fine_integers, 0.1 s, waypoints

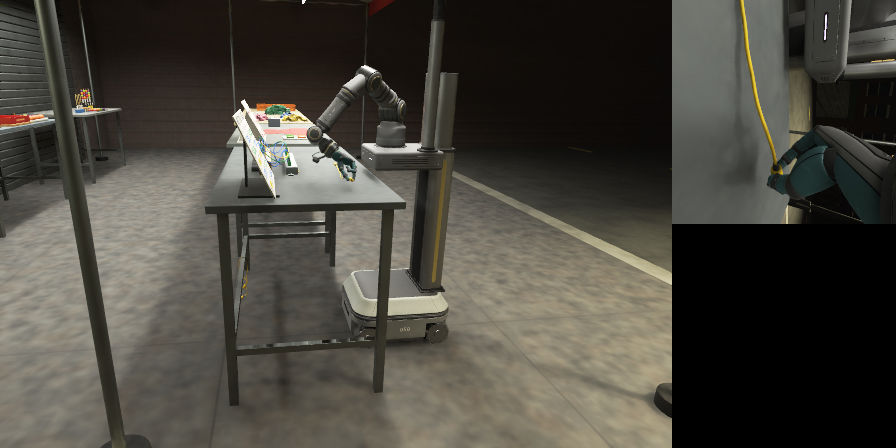R 306 321 860, -15 62 -77, -97 -23 0, 2, tips 13 29 105, 13 51 105, 5 37 56. Base. Camera 621 1943 1203, -15 -94 -31, -99 15 2
30561,32094,85981,-20442,16250,7418,200,1257,2941,10453,1295,5104,10540,538,3699,5551,0,0,0

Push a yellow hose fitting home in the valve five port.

30753,31797,86528,-20441,16243,7420,0,1357,4042,10152,1495,4104,10239,539,3802,5321,-10,-22,-1
